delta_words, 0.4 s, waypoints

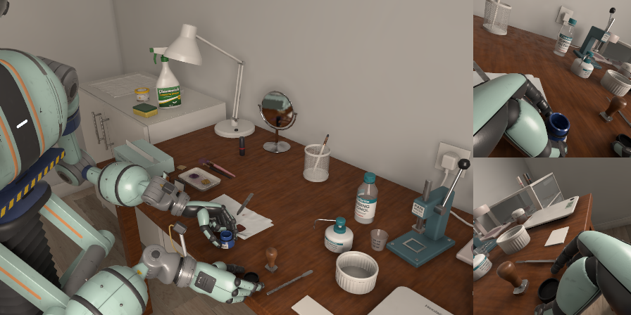R 11 650 671, 65 51 56, 66 -1 -75, 32, tips 16 14 125, 15 79 125, 6 44 74, -10 40 66. L -44 648 805, 47 58 -67, -81 -1 -58, 20, tips 16 -22 124, 16 -69 125, 6 -45 63, -10 -43 56. Camera 1412, -1 46 89, 100 3 0

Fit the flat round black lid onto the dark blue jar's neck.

R down 2 away 1 tipaway 0 close 6t499505499i500495500m499500501r500500499 L down 1 tipaway 0 close 15t501488498i500510497m500500501r500500500
